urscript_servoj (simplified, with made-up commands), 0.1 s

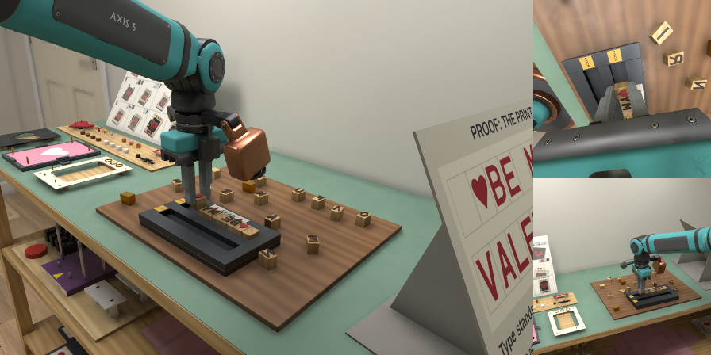R joints 0 9 100 0 71 109, 738 -3 61, 1 0 -100, 95 -32 1, 23. Camera 192 -351 351, 86 34 -37, 38 -92 3
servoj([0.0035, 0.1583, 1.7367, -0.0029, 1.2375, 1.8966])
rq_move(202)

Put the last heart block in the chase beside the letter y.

servoj([0.0052, 0.1594, 1.7415, -0.0029, 1.2316, 1.8944])
rq_move(255)
